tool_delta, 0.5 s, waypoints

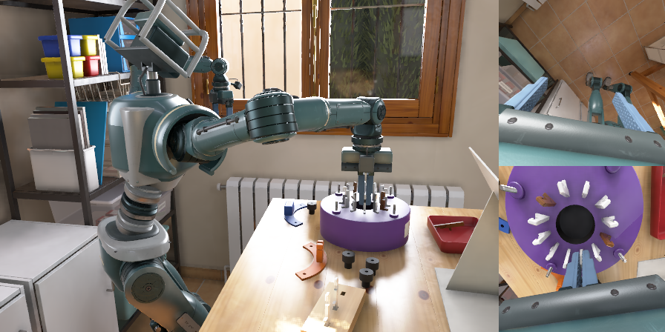R 262 357 957, 0 100 -2, 97 -1 -24, 4. L -111 279 1649, 0 100 0, 48 0 -88, 110. Base. Camera 465, -1 27 96, 100 3 0

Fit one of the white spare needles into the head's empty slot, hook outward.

R500500501500500500515 L500500500 B500500500
